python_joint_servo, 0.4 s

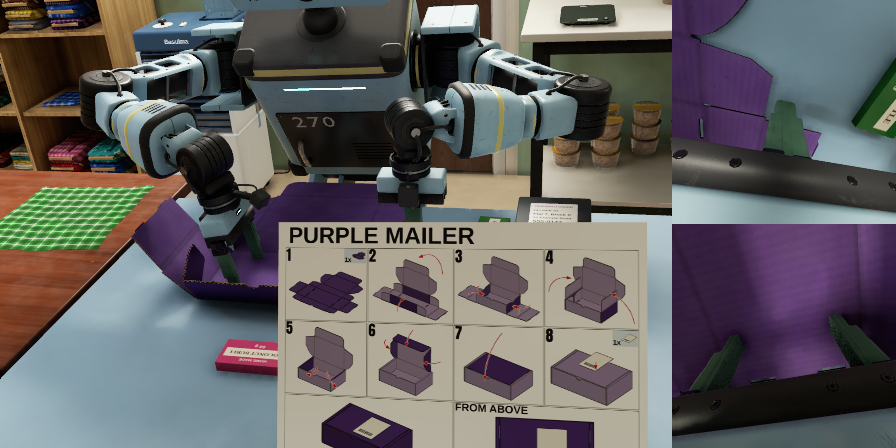R joints 134 24 -103 88 103 -71 -27, 570 -65 16, 1 18 -98, 100 -3 0, 95. L joints 121 50 -81 117 89 -96 -114, 472 216 33, 1 -1 -100, 2 100 -1, 0. Torso joints 252. Base. Camera 1637 422 695, -85 -25 -47, -23 97 -10
right.servo_j([2.346, 0.414, -1.798, 1.532, 1.794, -1.242, -0.472])
right.gripper.move(0.095)
left.servo_j([2.103, 0.871, -1.409, 2.050, 1.548, -1.667, -1.987])
left.gripper.move(0.000)
torso.move(0.252)
base.move(0.000, 0.000, 0.000)

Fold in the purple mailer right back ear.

right.servo_j([2.325, 0.410, -1.810, 1.529, 1.782, -1.224, -0.476])
right.gripper.move(0.096)
left.servo_j([2.058, 0.870, -1.436, 2.053, 1.494, -1.638, -1.985])
